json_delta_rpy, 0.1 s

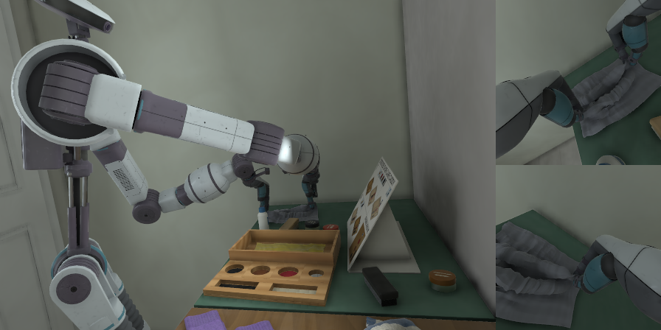R 832 190 48, 1 -1 -100, 62 78 0, 0, tips 20 47 153, 26 65 155, 9 56 79. L 636 259 59, 4 -3 -100, -66 -75 0, 0, tips 20 -49 153, 25 -64 155, 8 -56 79. Base. Camera 72 -1059 475, 36 92 -15, 92 -38 -13

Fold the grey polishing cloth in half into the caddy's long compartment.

{"left": {"position": {"x": -1.7, "y": -1.2, "z": -2.1}, "rotation": {"roll": 0.0, "pitch": -0.1, "yaw": -0.5}}}
